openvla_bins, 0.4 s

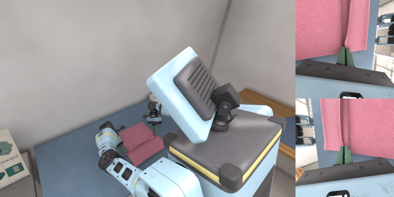R 56 265 1159, 6 100 -6, -68 8 72, 3. L -148 351 1031, 55 79 28, 37 7 -93, 3. Base. Camera 911, 2 -82 -57

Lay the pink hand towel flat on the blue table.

128 128 128 129 128 127 12 128 128 129 128 128 128 14 128 128 128
